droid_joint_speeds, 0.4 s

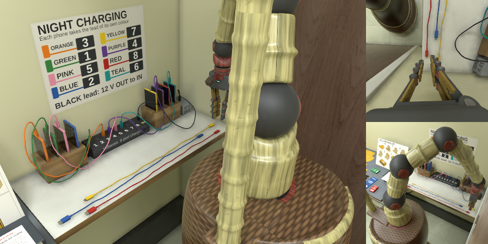R joints 43 21 33 95 0 30 41, 422 -363 83, 0 0 -100, 99 10 0, 20. Torso joints 260. Base. Camera -239 533 695, 60 -62 -51, -72 -70 0

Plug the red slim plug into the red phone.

[0.00, 0.09, 0.04, -0.04, 0.00, -0.09, 0.00, 0.85, 0.000, 0.000, 0.000, 0.000]
